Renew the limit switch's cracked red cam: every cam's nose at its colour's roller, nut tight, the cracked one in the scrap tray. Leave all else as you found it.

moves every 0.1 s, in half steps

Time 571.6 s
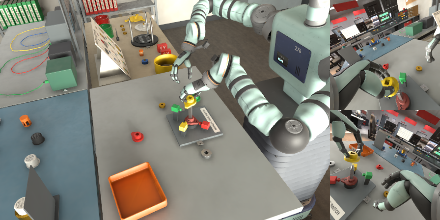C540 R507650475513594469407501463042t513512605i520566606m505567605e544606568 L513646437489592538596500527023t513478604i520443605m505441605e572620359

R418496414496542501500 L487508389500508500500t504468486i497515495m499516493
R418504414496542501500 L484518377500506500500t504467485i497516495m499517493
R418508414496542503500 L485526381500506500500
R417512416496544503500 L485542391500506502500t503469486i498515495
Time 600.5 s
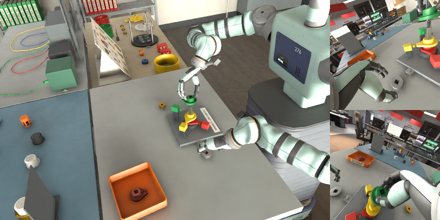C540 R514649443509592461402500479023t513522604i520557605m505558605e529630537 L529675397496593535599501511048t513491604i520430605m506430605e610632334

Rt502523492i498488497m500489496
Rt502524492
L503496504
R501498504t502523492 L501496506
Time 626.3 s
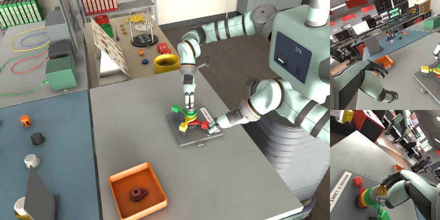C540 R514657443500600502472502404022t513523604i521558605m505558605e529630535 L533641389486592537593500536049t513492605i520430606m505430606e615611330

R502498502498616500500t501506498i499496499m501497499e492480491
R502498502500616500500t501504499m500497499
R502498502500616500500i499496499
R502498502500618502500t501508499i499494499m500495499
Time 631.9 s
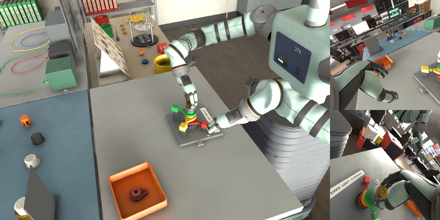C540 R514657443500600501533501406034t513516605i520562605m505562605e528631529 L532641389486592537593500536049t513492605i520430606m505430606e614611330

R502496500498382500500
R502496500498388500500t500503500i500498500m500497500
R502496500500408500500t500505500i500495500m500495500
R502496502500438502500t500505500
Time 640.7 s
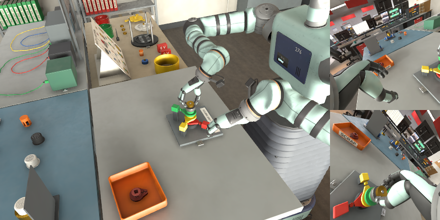C540 R514657442501600500400501492024t513522604i520559605m505558605e524614518 L532641389486592537593500536049t513492605i520430606m505430606e614611330

R501496504500562502500t500501500i500501500m500501500
R501496504500512500500t500500499i500502500m500502500e500500490
R501498504500462500500t501499500i500502500m500503500
R501498504498420498500t501499500i500503500m500503500
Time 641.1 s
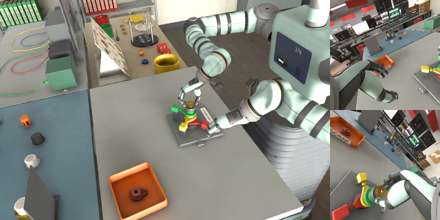C540 R514657442501600501400501495028t513520604i520561605m505560605e524613515 L532641389486592537593500536049t513492605i520430606m505430606e614611330

R501498504498396498500t501497500i500503500
R501498504498386500500t500497500i500501500
R502496502498382500500
R500496502496382501500m500501500
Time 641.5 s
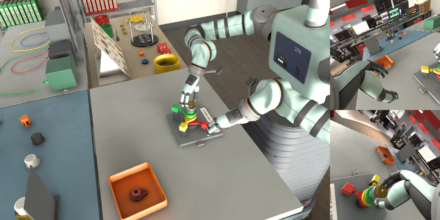C540 R514658443501600502431502428032t513517604i520562605m505562605e527627532 L532641389486592537593500536049t513492605i520430606m505430606e615611330

R498496502496384501500
R500496500496384499500
R500496500498384498500t499499500
R500496500498384500500e493508444
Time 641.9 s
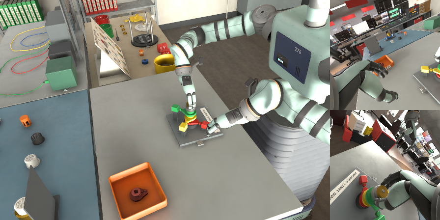C540 R513658443500600502523502403033t513516604i520562605m505563605e528630533 L532641389486592537593500536049t513492605i520430606m505430606e614611330

R502496500498384500500
R504496499498384500500
R502496500498388500500t500503500i500498500m500498500
R502496502500408500500t500505500i500495500m500495500
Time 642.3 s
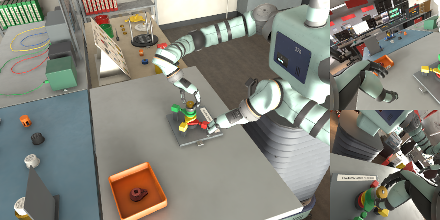C540 R513658443500600499584500446033t513516604i520562605m505562605e526627516 L532641389486592537593500536049t513492605i520430606m505430606e615611330

R502496502500434502500
R502496502500464502500t500505500i500498500m500498500
Rt502519495i499491498m500492497
Rt503533486i498484495m499485494
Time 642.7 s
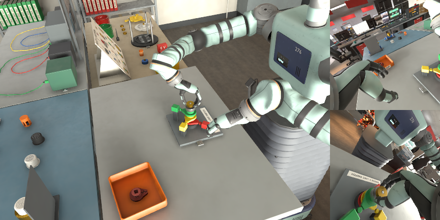C540 R513657442500600500597500475023t513522604i520558605m505558605e525623508 L532641389486592537593500536049t513492605i520430606m505430606e615611330

Ri498484495m499485494
R503496504500504500500t502527490m500486495
R503496504500526500500t501522492i498488496m500489496
R502496502502552500500t501516495i499491498m500492498
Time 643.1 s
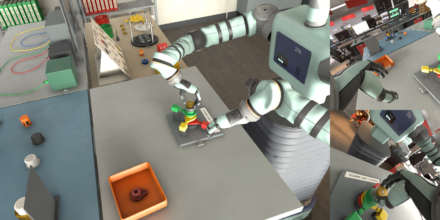C540 R514657443500600500592500461022t513523604i520557605m505558605e525624510 L532641389486592537593500536049t513492605i520430606m505430606e615611330

R503498504502580500500t501512497i499494499m500494499
R503498504500604502500t501509498i499496499m500495499e510538582
R501498504500614502500t501507498i499497499m500496499
R501498504498616500500t501505499i499498499m500497499
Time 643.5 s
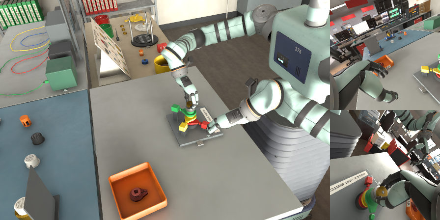C540 R514657443499600502538502407024t512522604i520558605m505559605e527630526 L532641389486592537593500536049t513492605i520430606m505430606e615611330

R501498504498616500500t501503499m500498499
R501498504500616500500t501505499i499496499m500496498e506492540
R500498502500616500500t501508498i499494499m500494498
R500500502500616500500t501514496i499491498m500491497
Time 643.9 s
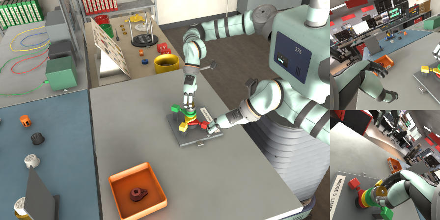C540 R514657442501600501452502412024t513522604i520558605m505559605e528628536 L532641389486592537593500536049t513492605i520430606m505430606e615611330

R501498504500618500500t502520494i499489498m500489497
R501498504500618502500t502519494i499489497
R501498504502616502500t501518495
R501498504500612502500t501512497i498493498m499493498
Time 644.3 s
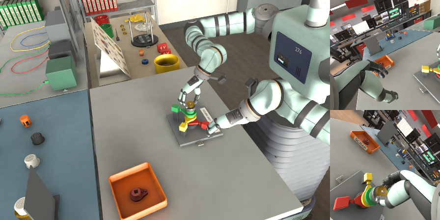C540 R514658442501600501402501481023t513522604i521557605m506558605e524618523 L532641389486592537593500536049t513492605i520430606m505430606e614611330

R501498504500592502500t500504499i499498500m500498499
R501496504498562500500t500501500i500501500m500501500
R501498506487502498500t500500499i500501500e501522516
R502498508477446498500t500499500i500502500m500502500
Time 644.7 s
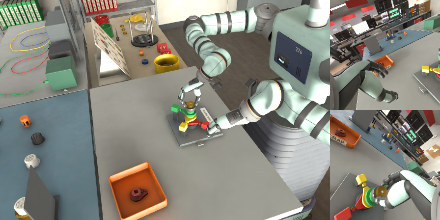C540 R514658442501600497401501511026t513521604i521559605m506560605e524611515 L532641388486592537593500536049t513492605i520430606m505430606e614611330

R500498512469416496500i500502500m500502500
R498498511466404490500t500495500i500506500m500505500
R495498505467400486500t500495500m500505500
R494498501468398482500t500495500i499504499m500505500
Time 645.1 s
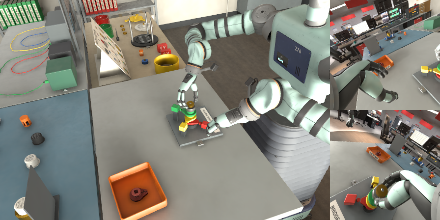C540 R514658443522595480422505437036t513516604i521565605m506565605e529628538 L532641389486592537593500536049t513492605i520430606m505430606e615611330

R492496500471400477500i499501500
R489496498474402472500
R491494496482410469500m500499500e486520427
R495492493486422472500t499503500i500497500m500498500
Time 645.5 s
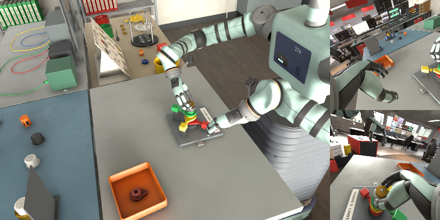C540 R513658443553584493483502401038t513515604i520565605m506566605e530634534 L532641389486592537593500536049t513492605i520430606m505430606e614611330

R501494496491454485500t500505500i500495500m500496500
R504494499497486496500i500495500m500496500
Rt500504500i500495500m500496500
Rt500503500i500495500m500496500
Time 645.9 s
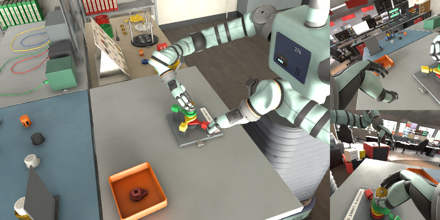C540 R513657443557582498497500400028t513520604i520560605m506561605e528633526 L533641389486592537593500536049t513492605i520430606m505430606e615611330

Rt500503500i500495500m500496500
Rt500503500i500499500m500501500
Rt499500500i500498499m499500500
Rt501514496i499491498m499493498
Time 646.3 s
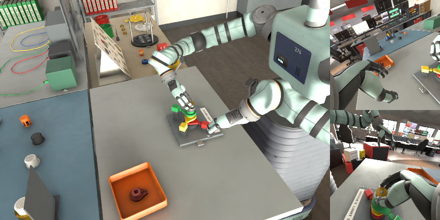C540 R513657443557582498497500400026t513520605i520558605m505560605e528633526 L532641389486592537593500536049t513492605i520430606m505430606e615611330

Rt503528489i498484495m499486495
R501498504500504500500t504537482i497479493m499482493
R501498506500528500500t504535483
R502500508502556500500t504535483i497480493m500482493
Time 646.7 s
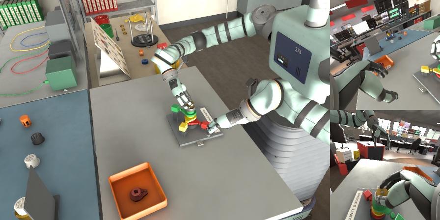C540 R514657443556582490482500402019t512524604i520553604m504558605e529634530 L533641389486592537593500536049t513492605i520430606m505430606e614611330

R500502510502568500500t505535482i497485494m500482492
R500502510502570500500m500480491
R500502508502570500500
R500504508502572500500e517496548
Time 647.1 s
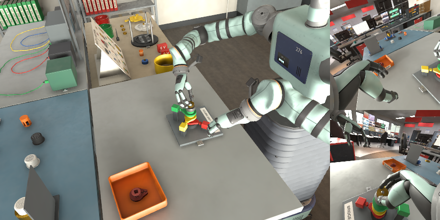C540 R514657443544582463435501424019t509525603i521553605m505560606e533634544 L533641389486592537593500536049t513492605i520430606m505430606e614611330

R500504508500572500500e514502532
R500504508500570500500t510533483m500478489e511508514
R500504510502570500500e506516497
R500504508502568500500
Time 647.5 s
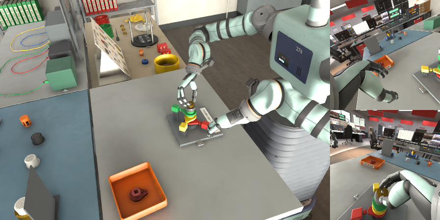C540 R515657443523582448408500460017t506527602i522553605m508561606e536636548 L533641389486592537593500536049t513492605i520430606m505430606e614611330

R499504506500544500500t514531484i496484493m496476488
R495504507500518500500
Rt517531484
R495502505t516531484i494483492m505482492
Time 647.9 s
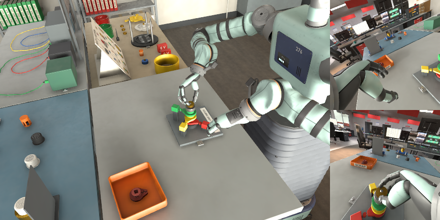C540 R515657443513582444402500478014t508527602i524553605m499555602e535638546 L533641389486592537593500536049t513492605i520430606m505430606e614611330

Ri493482492m506485495
hold
Rt510525489i493484493m502487495
Rt503508497i497494498m500495498
R496500499t499499500i500500499m499500500
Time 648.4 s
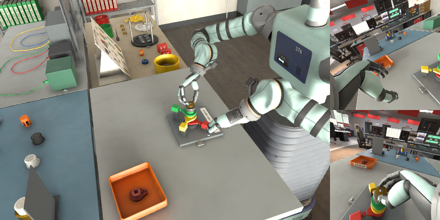C540 R514657444512582444402500478016t510526603i524554605m502557603e535638546 L533641389486592537593500536049t513492605i520430606m505430606e614611330

Rt499499500i500501500m499501500
Rt500499500i500503500m500502500
Rt501499500i500504501m500503500
Rt501494500i501510500m500507500
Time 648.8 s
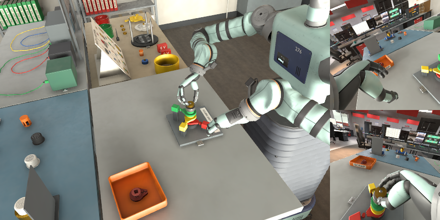C540 R514657444512582444402500479021t509523603i524554605m501559603e535638546 L532641389486592537593500536049t513492605i520430606m505430606e614611330

Rt503490501i499514500m502510501
Rt504490501i496515500
Rt503495501i496506500m503503501
R502496502500494500500i497499501m502499501
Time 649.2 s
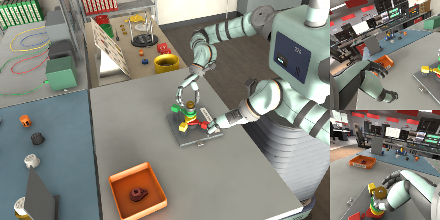C540 R514658443512582444402500479042t512513604i521568605m504567604e535638546 L532641389486592537593500536049t513492605i520430606m505430606e614611330

R502496500500466500500m502497501
R498498500500436498500
R492498502500418498500
R489496498498410500500e484482479
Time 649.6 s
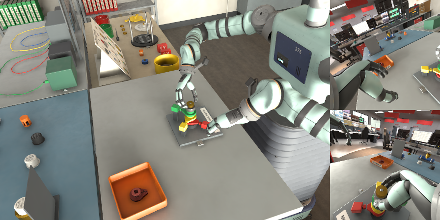C540 R514658444538583459425502434039t513514604i520565606m505565605e535633549 L532641389486592537593500536049t513492605i520430606m505430606e615611330

R493494493498406500500e480502447
R497492493496404499500e475506421
R500492492496410499500e474498407
R503494493498424500500t500502501i500496500m500497500
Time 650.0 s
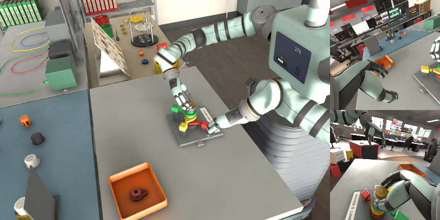C540 R513657443557582491484500401038t513514604i520565606m505564605e529633534 L532641389486592537593500536049t513492605i520430606m505430606e614611330

R504494497498454502500t500504501i500494500m500495500
Rt500504500i500494500m500495500
Rt500505500i500493500m500495500
Rt500505500i500493500m500495500
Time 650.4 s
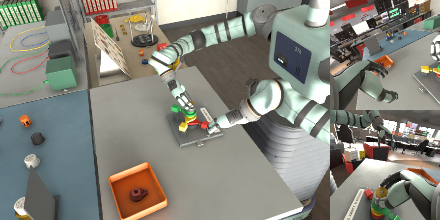C540 R513657443557582498497500400028t513518605i521559606m505560606e528631527 L532641389486592537593500536049t513492605i520430606m505430606e615611330

Rt500505500i500498500m500499500
Rt500505500i499499499m500500499
Rt500507498i499492498m500495498
Rt501521493i498484496m499487496
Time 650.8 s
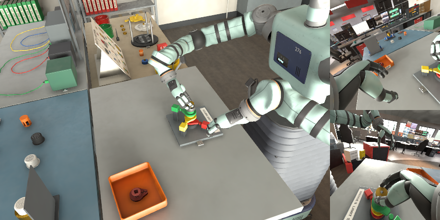C540 R513657443557582498497500400024t513522605i521558606m505559605e528631527 L532641389486592537593500536049t513492605i520430606m505430606e615611330

Rt503533485i497477492m499481492
R501498504500504500500t505536482i496476491m499479491
R501500506502520500500t505537481i496479492
R503500506502538500500i495483493m500479490
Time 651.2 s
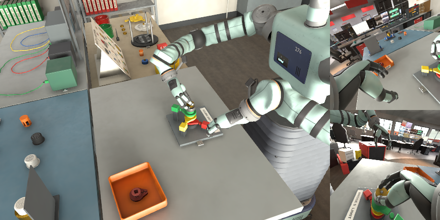C540 R513657443557582492486500401018t511524604i523550605m505558605e528632529 L532641389486592537593500536049t513492605i520430606m505430606e615611330

R503500507500546500500t506536481
R503500507500548500500m498478489
R499502506500548500500
R497504505502550500500t514533483i496483492m496474488
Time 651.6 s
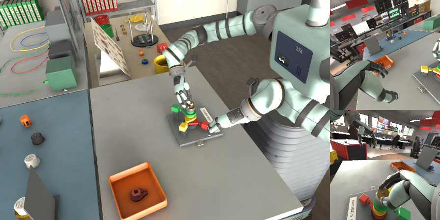C540 R514656443552582475457500410017t504527602i520551605m505561606e531633541 L533641389486592537593500536049t513492605i520430606m505430606e615611330

R495504505502550500500
R493506507500550500500t519533484
R492504512500552500500t514535482i498486494
R492504512502548500500t508535482i497485493m503477490
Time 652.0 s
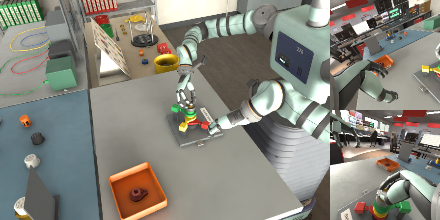C540 R515657441538582457425499434002t521536601i519544603m501558605e533630548 L533641388486592537593500536049t513492605i520430606m505430606e614611330

R493504516502530500500t499526485i497486494m503476490
Rt497519489i497486494
Ri499485493
Rt499519489i499484493m499478490
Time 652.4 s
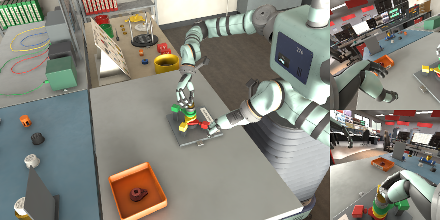C540 R514656442534582454420499440000t518542598i520546604m506556606e534630549 L532641388486592537593500536049t513492605i520430606m505430606e614611330

Rt500519488i496483492m498476489
Rt499518489
R504502511502502500500t497508495i496490495m497485493
Rt494487504i498505500m498499498
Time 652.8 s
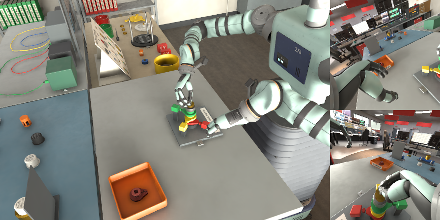C540 R513657442534582454419500441000t519543599i522547605m507555606e534630550 L532641388486592537593500536049t513492605i520430606m505430606e614611330

Rt493471506i498517501m499510499
Rt494469506i500519501m499512499
Rt492467504i500519500m499511499
Rt491465504i499510500m499505500
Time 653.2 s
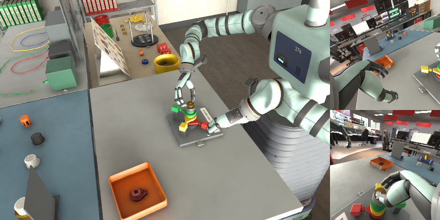C540 R513656444534582454419500441029t519526602i521567605m506567605e534629550 L532641389486592537593500536049t513492605i520430606m505430606e614611330

Rt489467501i499502499m499501500
R504496499t495487500i499498500
R502470500t501505500m500499500
R500448508500502500500t503510501
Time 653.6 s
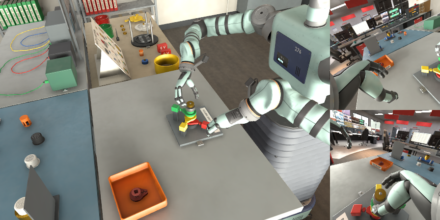C540 R513655443534582454419500441051t511503604i520567605m505567605e534628550 L532641389486592537593500536049t513492605i520430606m505430606e615611330

R493444540502510502500t502508501
R486452574507516505500
R481468600509522506500t500502500
R477480612511524506500
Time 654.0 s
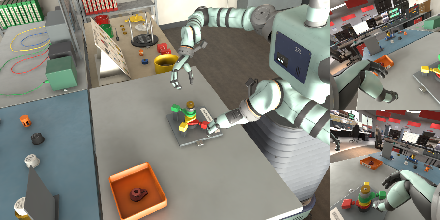C540 R509645461524586454412500453043t513511605i520567605m505567605e538618561 L532641389486592537593500536049t513492605i520430606m505430606e615611330

R475484615511526504500t500501500
R473488613513526504500
R473488613513526504500
R476486607511524504500
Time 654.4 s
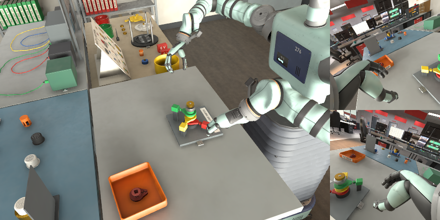C540 R504643483514589458405500469042t513512605i520567605m505567605e552606576 L532641389486592537593500536049t513492605i520430606m505430606e615611330

R482488585511520504500
R487492560509514502500
R492494534504508501500
R497496515502504500500
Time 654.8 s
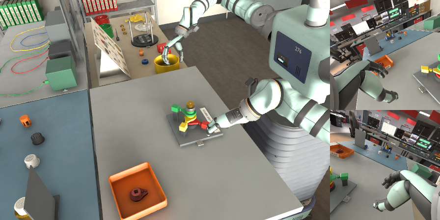C540 R501641497508592461402500480042t513512605i520567605m505567605e561598581 L532641389486592537593500536049t513492605i520430606m505430606e614611330

R499498506
hold
hold
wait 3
R504496497 L502498500
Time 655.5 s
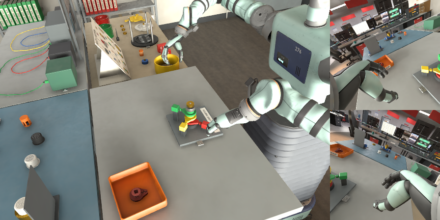C540 R500641498508592462402501481042t513512605i520567605m505567605e561598582 L532641389486592537593500536049t513492605i520430606m505430606e614611330

hold
hold
R502498500
hold
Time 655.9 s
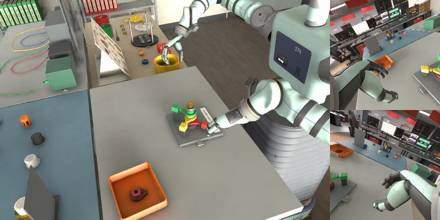C540 R500641498508592462402501481042t513512605i520567605m505567605e561598581 L532641389486592537593500536049t513492605i520430606m505430606e614611330

hold
hold
hold
hold
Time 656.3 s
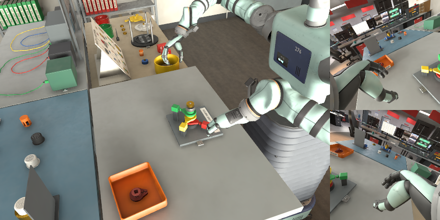C540 R500641498508592462402501481042t513512605i520567605m505567605e561598581 L532641389486592537593500536049t513492605i520430606m505430606e614611330

done
